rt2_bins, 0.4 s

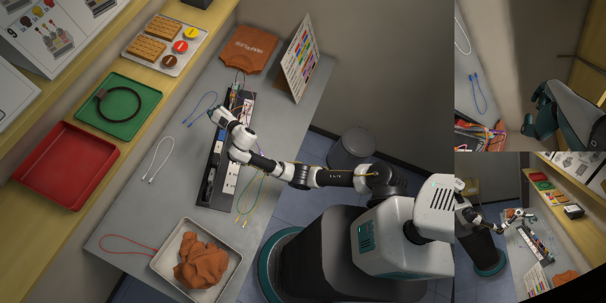R 588 -481 317, 4 -81 -58, 95 -15 28, 15, tips 17 26 106, 17 68 108, 6 43 75, -10 40 66, -22 39 59. Base. Camera 495 220 1352, 4 -45 -89, -99 -12 2

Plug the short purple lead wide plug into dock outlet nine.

0 128 128 99 128 128 128 214 128 128 128 128 128 128 128 128 128 128 128 128 128 128 128 128 128 128
